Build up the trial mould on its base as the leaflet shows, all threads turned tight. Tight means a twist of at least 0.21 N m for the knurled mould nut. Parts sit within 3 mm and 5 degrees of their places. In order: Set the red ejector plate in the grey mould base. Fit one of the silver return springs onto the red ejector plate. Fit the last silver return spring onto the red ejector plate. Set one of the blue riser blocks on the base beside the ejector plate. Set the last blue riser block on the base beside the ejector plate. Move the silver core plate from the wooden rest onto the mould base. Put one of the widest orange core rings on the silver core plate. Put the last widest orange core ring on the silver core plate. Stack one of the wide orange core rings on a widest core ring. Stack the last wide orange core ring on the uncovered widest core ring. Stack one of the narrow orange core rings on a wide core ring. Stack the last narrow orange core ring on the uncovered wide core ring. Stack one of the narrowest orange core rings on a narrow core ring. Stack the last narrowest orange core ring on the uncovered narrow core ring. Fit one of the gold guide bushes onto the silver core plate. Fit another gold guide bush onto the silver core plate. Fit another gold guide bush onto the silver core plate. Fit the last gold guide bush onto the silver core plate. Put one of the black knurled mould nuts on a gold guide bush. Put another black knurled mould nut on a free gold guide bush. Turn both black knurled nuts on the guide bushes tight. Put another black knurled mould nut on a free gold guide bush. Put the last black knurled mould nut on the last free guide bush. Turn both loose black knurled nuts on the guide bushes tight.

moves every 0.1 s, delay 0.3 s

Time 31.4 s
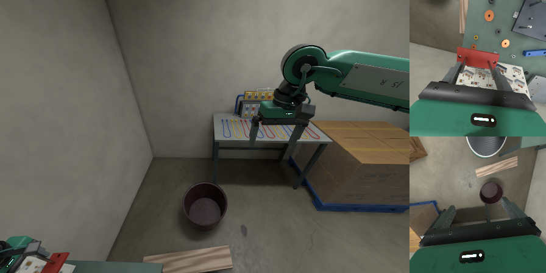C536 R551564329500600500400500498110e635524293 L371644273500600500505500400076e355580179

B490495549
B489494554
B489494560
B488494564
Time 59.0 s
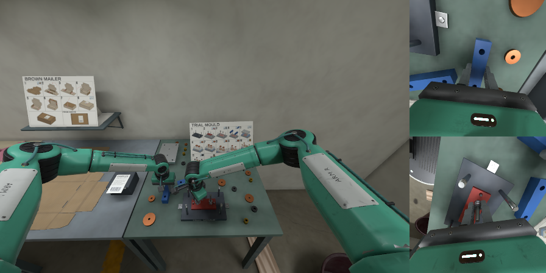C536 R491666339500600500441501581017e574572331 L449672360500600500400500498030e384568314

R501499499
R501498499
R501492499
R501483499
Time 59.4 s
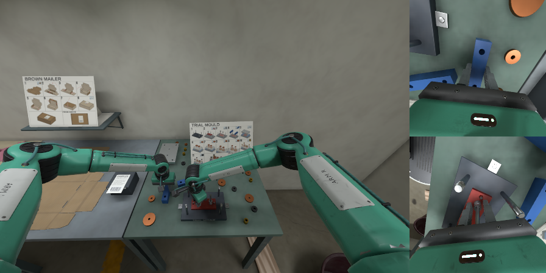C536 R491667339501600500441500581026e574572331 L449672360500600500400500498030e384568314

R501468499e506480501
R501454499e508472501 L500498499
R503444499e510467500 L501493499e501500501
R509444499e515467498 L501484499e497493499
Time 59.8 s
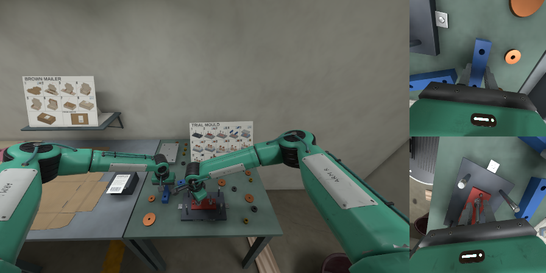C536 R491660339500600500441500581026e575568331 L449673360500600500400500498030e384569314

R528458499 L504469498e497485499
R549478499 L509457494e494479497
R561494499499500500500 L519451489501500500500e498477500
R564501500 L527451483e503476502
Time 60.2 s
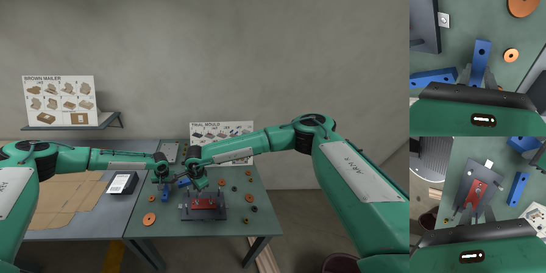C536 R496639339500600501441500581026e584553330 L450666359500600500400500498030e383565313

R563503500 L533457478e510479506
R562504499 L539464474e517484510
R562503499 L542467472e521485512
R563503500 L542471473e524486513
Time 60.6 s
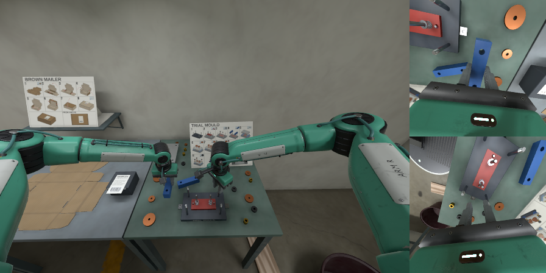C536 R522638339500600500441500581026e607551321 L459647353500600501400500498030e382555314

R563504499 L536488476e524496513
R561503499 L528507480500501500500e521506512
R556502500500500500500 L516515488e516510509
R549502500 L505514496e506509504
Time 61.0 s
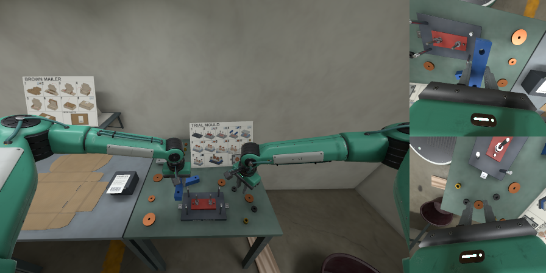C536 R549640340500600500441500581026e629551307 L476636342499600501400499498030e391549319

R535502499 L499507499e501506501
R521501499 Le499502500
R509499499 L498498499
R503499499
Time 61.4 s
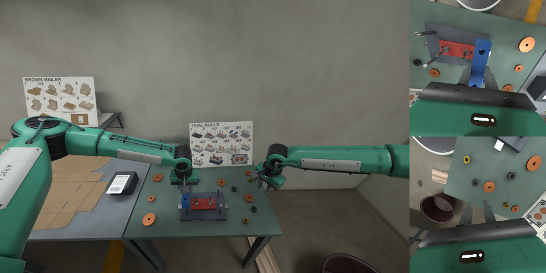C536 R570641340499600500441499581026e643552292 L480642339499600500400499499030e395553321

hold
hold
L500498499
hold
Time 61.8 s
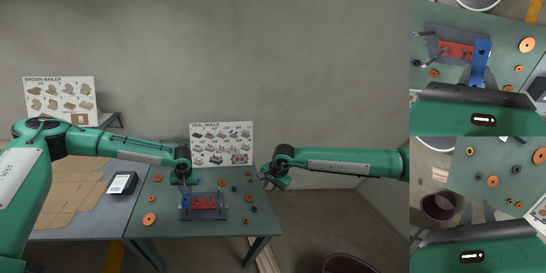C536 R573641340500600500441500581026e644552290 L480642339500600500400500499030e395553321

R498499499 L499498499
R497499499 L498498499
hold
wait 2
L499501499
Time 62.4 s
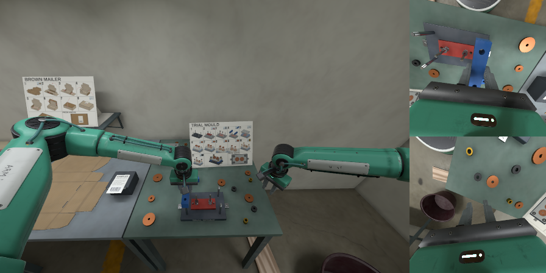C536 R572641340500600500441500581026e644552290 L480642339500600500400500499030e395553321

L498504499
L498504499500499499500
L499503499
L500504499500500500500
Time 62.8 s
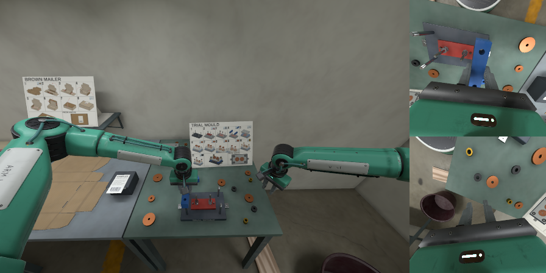C536 R572641340500600500441500581026e644552290 L480644339499600500400499499030e395554321

L500506499
L499506498
L499506498
L499505499
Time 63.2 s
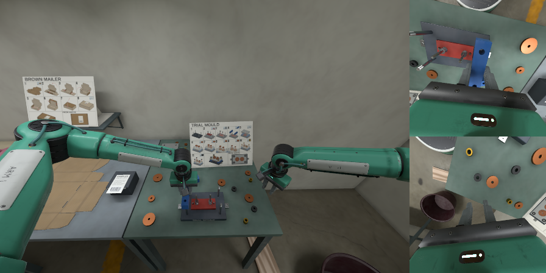C536 R572641340500600500441500581026e644552290 L480646339500600500400500498030e395555322

L499504499
L499504499
L500503499e502502501
L500501499e502500501
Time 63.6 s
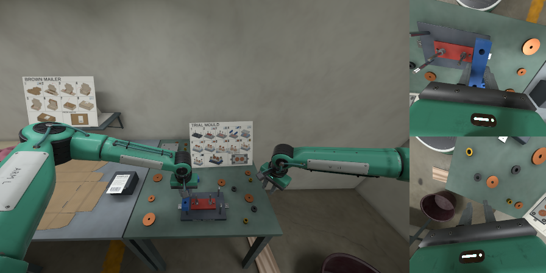C536 R572641340500600500441500581026e644552290 L480649339500600500400500498030e396557322

Le502498501
L499498499
R499499499
hold
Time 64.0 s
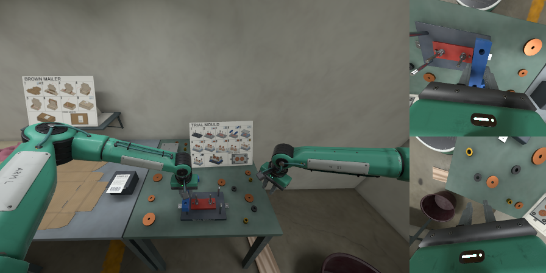C536 R572641340500600500441500581026e644552290 L480651339500600500400500498030e396557322

hold
L499505499
L499513499
L499520498
L500523499
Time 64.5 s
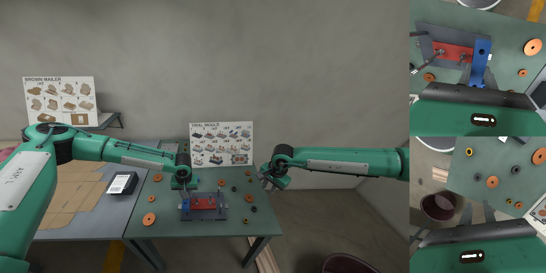C536 R572641340500600500441500581026e644552290 L480651339500600500400500498030e396558322

L500524499
L499522498
L499516498e506508502
L499509499500500500510e505503502
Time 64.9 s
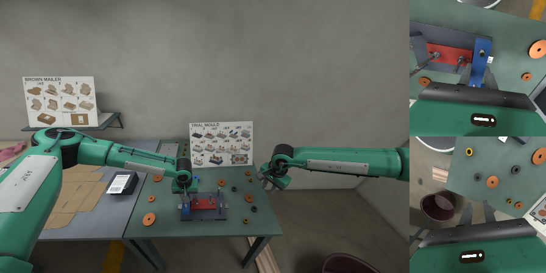C536 R572641340500600500441500581026e644552290 L480661339500600500400500498030e398565323

L500503499500500500508e503503501
hold
hold
L498499499
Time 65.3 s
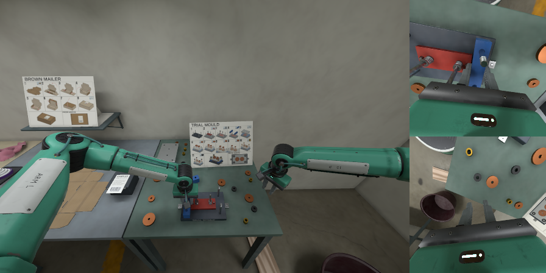C536 R572641340500600500441500581026e644552290 L480667339500600500400500498040e400567323

L499493499
L499484499
L499469499
L499456499
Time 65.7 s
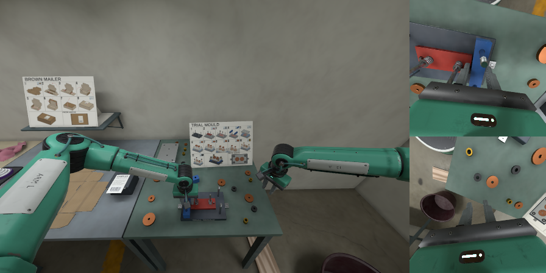C536 R572641340500600500441500581026e644552290 L480666339500600500400500498038e399567323

L500446500500501500500e491469496
L499445504500505500508e494467496
L498461517500518500500e499479498
L497481531500532500500e504492501
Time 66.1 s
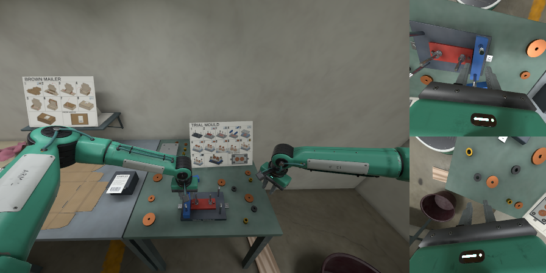C536 R572641340500600500441500581026e644552290 L480649339500600500400500499038e396556322

L495498539499539500500
L495505541500541500500
L496508540500541501500
L496509539500541501500e515510507
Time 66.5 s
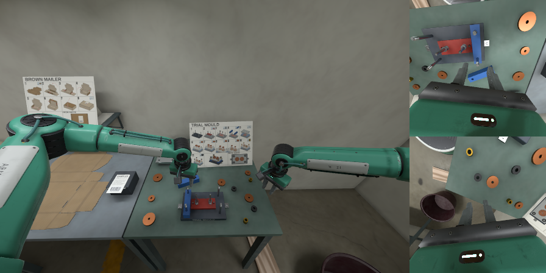C536 R572641340500600500441500581026e644552291 L479638351500600500408500538046e396551322

L496516537500540500500
L496524534501536500500
L497536521501523500500
L498542508501510500500e513526504
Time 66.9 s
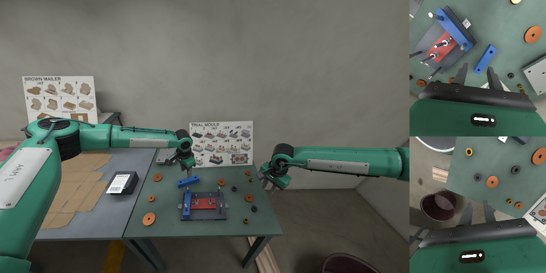C536 R572641340500600500441500581026e644552290 L477643369500600499446501584046e401556324

L498535500e509519502
L499520498
L499508499
L499503498
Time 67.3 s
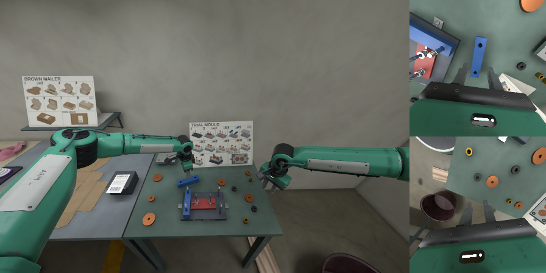C536 R572641340500600500441500581026e644552290 L477659374500600500465500594046e406566326

hold
hold
L500505499
L500511499
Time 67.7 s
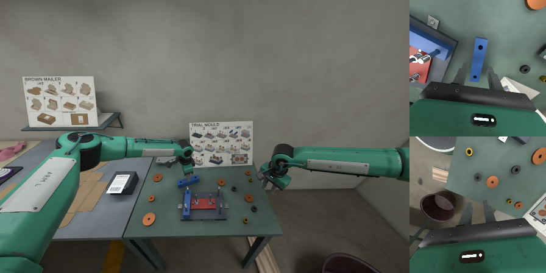C536 R572641340500600500441500581026e644552290 L477662375500600500465500594046e406568326

L500517499500499500500
L500518499
L500517499
L499512499
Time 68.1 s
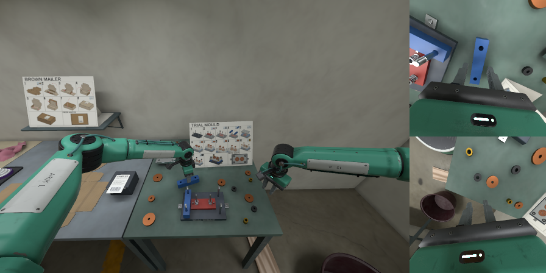C536 R572641340500600500441500581026e644552290 L477666375500600500465500594046e408571326

L499507499
L499501499
hold
L499499499500500500460
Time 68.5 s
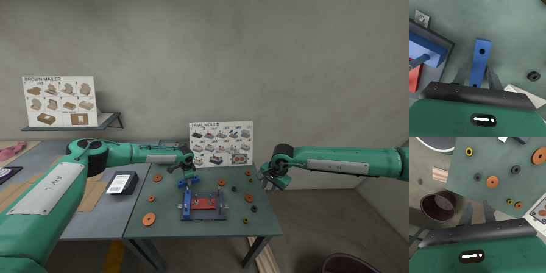C536 R572641340500600500441500581026e644552290 L477672375500600500464500593046e409575326

L499499499500500500460
L500499499500500500460
L500499499500500500490
L499499499500500500490
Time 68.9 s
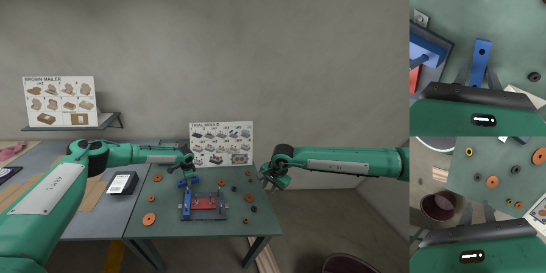C536 R572641340500600500441500581026e644552290 L477672375500600500464500593030e409575326

L499499499500500500490
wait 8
L498492499
L498483499e498489501
L499469499e494481500
L500455499e493475500
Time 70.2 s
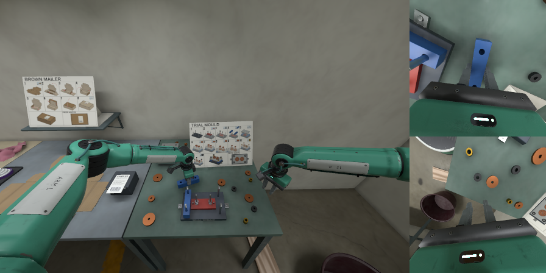C536 R572641340500600500441500581026e644552290 L477672374500600500464500593030e409575326

L500445499e491472499
L502443497500498500500e492470499
L512450489500489500500e500472500
L525461480500480500500
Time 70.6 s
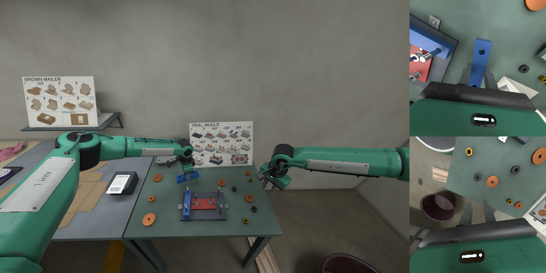C536 R572641340500600500441500581026e644552290 L477655374500600500465500593030e405564325

L537479470500471500500
L543491465501465499500
L545498462501463499500e529496508
L545498462500462499500e533496508
